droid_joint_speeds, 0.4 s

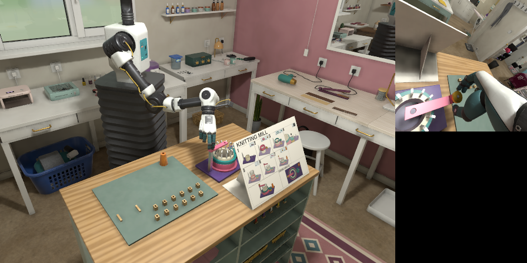R joints 32 1 75 -34 -94 67, 537 -330 976, 0 0 -100, 27 -96 0, 37, tips 15 21 124, 23 72 125, 7 73 125, -10 41 66, -21 39 60. Torso joints 446. Base. Camera 753 -1387 1672, -22 83 -51, 96 27 2

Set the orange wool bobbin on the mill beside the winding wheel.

[-0.01, 0.00, 0.22, 0.01, -0.13, -0.16, 0.46, -0.001, -0.017, 0.000, 0.001, 0.019, 0.000, -0.002, 0.020, 0.000, 0.000, 0.000, 0.000, 0.000, 0.000, 0.000, 0.000, 0.000, 0.000, 0.000]
